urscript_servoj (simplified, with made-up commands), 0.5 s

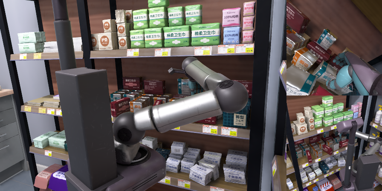R joints 55 71 107 107 -97 57 39, 581 96 1018, 22 10 -97, 88 40 24, 66, tips 15 6 124, 21 87 126, 4 87 126, -13 88 122, -27 90 109. Torso joints 607. Base. Camera -391 -607 1330, 64 73 -25, 74 -67 -7
servoj([0.9629, 1.2401, 1.8596, 1.8686, -1.6851, 0.9935, 0.6777])
rq_move(81)
set_thumb([0.015, 0.006, 0.124])
set_index([0.021, 0.087, 0.126])
set_middle([0.004, 0.087, 0.126])
set_ring([-0.013, 0.088, 0.122])
set_little([-0.027, 0.090, 0.109])
set_torso([0.607])
set_base([0.000, 0.000, 0.0000])

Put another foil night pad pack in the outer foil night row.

servoj([0.9301, 1.2673, 1.8251, 1.8373, -1.6927, 0.9593, 0.6291])
rq_move(82)
